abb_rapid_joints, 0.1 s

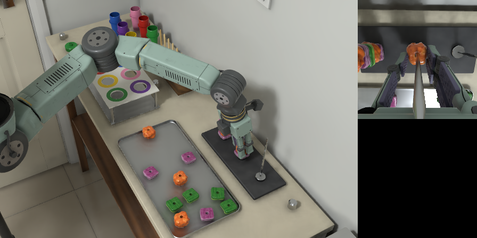R joints -37 103 92 87 89 82 -62, 847 -57 66, 24 5 -97, 20 -98 0, 34. Torso joints 604. Base. Camera 421 -857 1049, 21 68 -70, 95 -30 -1
MoveAbsJ [-36.9,103.2,91.9,86.7,89.1,82.1,-61.8], vmax, fine, tool0;
g_MoveTo 33.5;
Set_torso [603.8];
Set_base [0.0,0.0,0.0];

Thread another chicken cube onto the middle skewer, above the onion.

MoveAbsJ [-36.9,103.2,91.9,86.7,89.1,82.1,-62.1], vmax, fine, tool0;
g_MoveTo 31.8;
Set_base [0.0,0.1,0.0];
